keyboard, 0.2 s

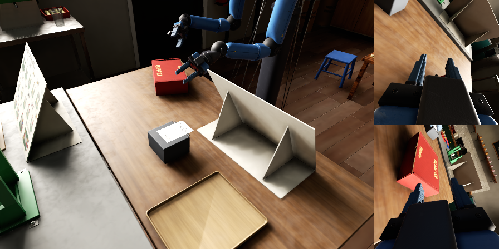R -62 525 1408, -22 22 -95, -36 -93 -13, 60. L -24 539 1010, -78 34 -53, -62 -54 56, 43. Base. Camera 676, 0 63 78, 100 0 0

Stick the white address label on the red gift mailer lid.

R> d3 r3 w3 L> d4 r1 s26 i3 q7 j4
